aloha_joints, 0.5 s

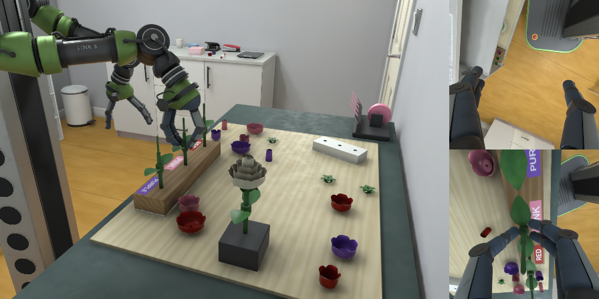R joints -23 -19 111 -30 -65 -129, 381 -148 958, 0 0 -100, -93 37 0, 15, tips 0 -17 145, 12 15 147, -12 15 146. L joints -1 -39 108 0 -100 1, 140 221 868, 15 0 -99, -99 0 -15, 126, tips 0 75 145, 12 -74 147, -12 -74 147. Torso joints 831. Base. Camera 489 -948 1308, -1 91 -42, 100 1 0
[-0.012, -0.688, 1.887, 0.004, -1.745, 0.013, 1.00, 0.000, 0.075, 0.145, 0.012, -0.074, 0.147, -0.012, -0.074, 0.147, -0.400, -0.338, 1.946, -0.525, -1.127, -2.246, 0.12, 0.000, -0.017, 0.145, 0.012, 0.015, 0.147, -0.012, 0.015, 0.146, 0.831, 0.000, 0.000, 0.000]

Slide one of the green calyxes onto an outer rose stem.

[-0.011, -0.688, 1.887, 0.004, -1.745, 0.013, 1.00, 0.000, 0.075, 0.145, 0.012, -0.074, 0.147, -0.012, -0.074, 0.147, -0.400, -0.338, 1.946, -0.525, -1.128, -2.245, 0.20, 0.000, -0.022, 0.145, 0.012, 0.021, 0.147, -0.012, 0.020, 0.147, 0.831, 0.000, 0.000, 0.000]
